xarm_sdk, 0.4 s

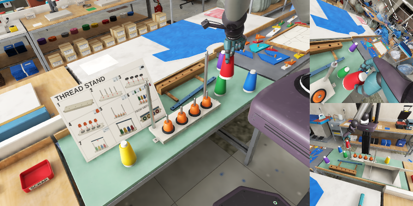R 460 -77 250, 0 0 -100, 58 -81 0, 38, tips 15 19 124, 24 72 126, 6 72 125, -10 42 56, -22 42 51. Base. Camera -110 528 690, 71 -29 -64, -46 -88 -11
arm.set_servo_cartesian([459.9, -77.1, 249.6, 179.9, 0.1, 35.5])
arm.set_gripper_position(335)
arm.move_thumb(14.8, 19.1, 124.3)
arm.move_index(23.6, 72.1, 125.5)
arm.move_middle(6.3, 71.7, 125.2)
arm.move_ring(-10.4, 42.1, 56.2)
arm.move_little(-22.0, 41.8, 50.9)
base.move(0.0, 0.0, 0.0)

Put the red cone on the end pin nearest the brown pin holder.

arm.set_servo_cartesian([468.8, 16.9, 242.7, 179.8, 0.1, 24.4])
arm.set_gripper_position(205)
arm.move_thumb(15.3, 30.9, 122.3)
arm.move_index(22.7, 65.7, 124.4)
arm.move_middle(6.3, 65.2, 123.3)
arm.move_ring(-10.2, 42.0, 56.4)
arm.move_little(-21.4, 41.3, 51.2)
base.move(0.0, 0.1, 0.0)
